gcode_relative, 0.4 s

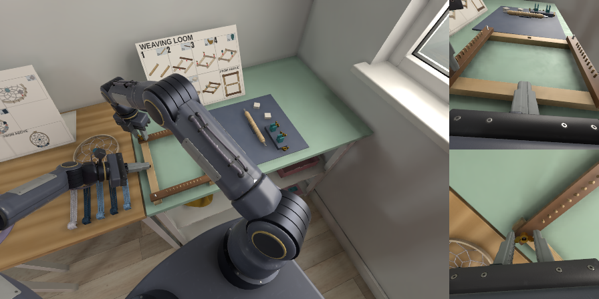R 635 -61 49, 0 0 -100, -77 -64 0, 29. L 508 -21 31, -16 -90 -41, -98 18 -1, 0. Base. Head -35 56. Camera 29 -40 703, 46 -32 -83, -57 -82 0

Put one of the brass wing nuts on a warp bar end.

T1 G91 G1 X-0.3 Y-0.5 Z-0.2 A0.0 B0.0 C-45.5 S44.4
T2 G91 G1 X0.0 Y0.3 Z0.0
